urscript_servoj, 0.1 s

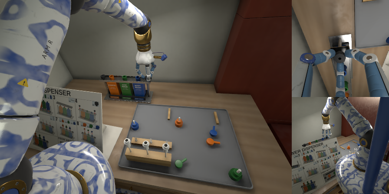R joints 3 51 -13 73 12 58 -161, 625 -100 147, 0 0 -100, -80 60 0, 25, tips 0 -22 146, 17 10 146, -17 10 147. Torso joints 574. Base. Camera 65 -242 538, 71 21 -68, 20 -98 -9
servoj([0.0445, 0.8828, -0.2249, 1.2693, 0.2054, 1.0096, -2.8023])
rq_move(211)
set_thumb([0.000, -0.022, 0.146])
set_index([0.017, 0.010, 0.146])
set_middle([-0.017, 0.010, 0.147])
set_torso([0.574])
set_base([0.000, 0.000, 0.0000])

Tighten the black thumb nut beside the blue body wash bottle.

servoj([-0.0017, 0.8923, -0.3051, 1.2669, 0.2774, 1.0213, -2.5564])
rq_move(213)
set_thumb([0.000, -0.023, 0.146])
set_index([0.013, 0.008, 0.146])
set_middle([-0.019, 0.010, 0.146])
set_torso([0.573])
set_base([0.000, 0.000, 0.0003])
